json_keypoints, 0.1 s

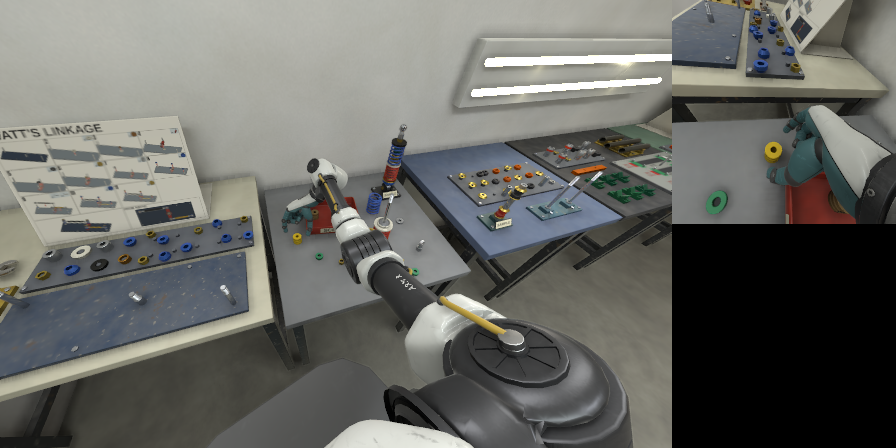R 592 -225 45, -32 28 -91, 67 75 -1, 42, tips 15 8 124, 15 87 126, 6 44 74, -10 40 66, -22 39 59. Base. Head -32 43. Camera 107 -48 636, 55 -39 -74, -53 -85 5
{"arm": {"points": [630.3, -258.3, 153.1, 571.3, -247.8, 44.7, 612.6, -201.6, 44.4], "thumb": [15.0, 8.2, 124.5], "index": [15.2, 86.6, 125.8], "middle": [6.1, 43.7, 73.9], "ring": [-9.8, 40.2, 66.1], "little": [-21.6, 39.0, 59.4]}, "base": [0.0, 0.0, 0.000], "head": [-0.560, 0.749]}

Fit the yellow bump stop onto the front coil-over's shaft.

{"arm": {"points": [622.1, -254.5, 137.1, 564.8, -242.0, 28.6, 602.7, -199.7, 28.3], "thumb": [15.0, 11.4, 124.5], "index": [15.2, 83.9, 125.8], "middle": [6.1, 43.7, 74.0], "ring": [-9.9, 40.2, 65.4], "little": [-21.4, 39.1, 59.5]}, "head": [-0.558, 0.749]}
